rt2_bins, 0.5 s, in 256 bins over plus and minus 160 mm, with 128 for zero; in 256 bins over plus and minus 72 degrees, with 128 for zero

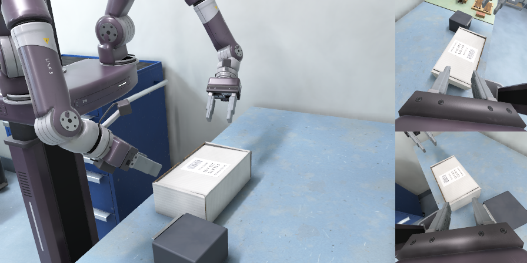R 420 -221 184, 33 69 -65, 90 -43 -1, 50. L 456 109 178, 12 -74 -66, -99 -15 -1, 50. Base. Camera 852 -823 571, -41 82 -40, 90 43 -5

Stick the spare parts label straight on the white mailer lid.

0 128 128 128 128 128 128 119 134 172 136 126 128 137 118 128 128 128
